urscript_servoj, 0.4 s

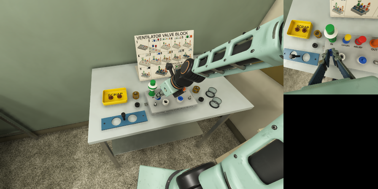R joints 65 15 73 136 9 17 -45, 441 107 112, 35 32 -88, 68 -73 0, 11. Torso joints 327. Base. Camera -3 145 611, 65 8 -75, 13 -99 0
servoj([1.1274, 0.2604, 1.2780, 2.3695, 0.1505, 0.2935, -0.7919])
rq_move(235)
set_torso([0.327])
set_base([0.000, 0.000, 0.0000])

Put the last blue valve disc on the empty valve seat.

servoj([1.1924, 0.3435, 1.2161, 2.3656, 0.0840, 0.2934, -0.8911])
rq_move(240)
set_base([0.000, 0.000, 0.0002])
